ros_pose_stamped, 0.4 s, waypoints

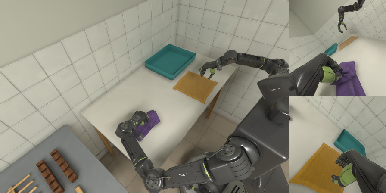R 461 -297 953, 0 0 -100, 99 15 0, 38, tips 15 20 125, 21 73 125, 4 73 125, -12 74 122, -28 76 109. L 525 230 864, 9 -45 -89, -19 87 -46, 0, tips 15 -39 125, 24 -53 126, 4 -52 127, -12 -47 122, -27 -49 109. Base. Camera 81 563 1722, 53 -40 -75, -66 -75 -6
right_pose: {position: {x: 0.4611, y: -0.2975, z: 0.9527}, orientation: {x: -0.652, y: -0.758, z: 0.000, w: 0.003}}
right_gripper: {position: 0.0381}
right_thumb: {thumb_x: 0.0146, thumb_y: 0.0203, thumb_z: 0.1245}
right_index: {index_x: 0.0211, index_y: 0.0735, index_z: 0.1252}
right_middle: {middle_x: 0.0037, middle_y: 0.0735, middle_z: 0.1254}
right_ring: {ring_x: -0.0124, ring_y: 0.0741, ring_z: 0.1218}
right_little: {little_x: -0.0279, little_y: 0.0756, little_z: 0.1090}
left_pose: {position: {x: 0.5252, y: 0.2299, z: 0.8637}, orientation: {x: -0.105, y: 0.966, z: -0.236, w: 0.021}}
left_gripper: {position: 0.0000}
left_thumb: {thumb_x: 0.0148, thumb_y: -0.0393, thumb_z: 0.1249}
left_index: {index_x: 0.0241, index_y: -0.0530, index_z: 0.1265}
left_middle: {middle_x: 0.0040, middle_y: -0.0519, middle_z: 0.1270}
left_ring: {ring_x: -0.0124, ring_y: -0.0474, ring_z: 0.1220}
left_little: {little_x: -0.0272, little_y: -0.0491, little_z: 0.1093}
base: {forward: 0.0000, left: 0.0000, turn_left: 0.000}

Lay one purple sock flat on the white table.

right_pose: {position: {x: 0.4612, y: -0.2981, z: 0.9525}, orientation: {x: -0.650, y: -0.760, z: 0.000, w: 0.003}}
right_gripper: {position: 0.0379}
right_thumb: {thumb_x: 0.0146, thumb_y: 0.0204, thumb_z: 0.1245}
right_index: {index_x: 0.0210, index_y: 0.0736, index_z: 0.1260}
right_ring: {ring_x: -0.0131, ring_y: 0.0737, ring_z: 0.1220}
right_little: {little_x: -0.0281, little_y: 0.0754, little_z: 0.1091}
left_pose: {position: {x: 0.5301, y: 0.2415, z: 0.8437}, orientation: {x: -0.121, y: 0.962, z: -0.244, w: 0.026}}
left_thumb: {thumb_x: 0.0172, thumb_y: -0.0639, thumb_z: 0.1145}
left_index: {index_x: 0.0202, index_y: -0.0382, index_z: 0.1202}
left_middle: {middle_x: 0.0047, middle_y: -0.0430, middle_z: 0.1225}
left_ring: {ring_x: -0.0124, ring_y: -0.0481, ring_z: 0.1218}
left_little: {little_x: -0.0270, little_y: -0.0491, little_z: 0.1093}
base: {forward: 0.0003, left: -0.0001, turn_left: 0.000}
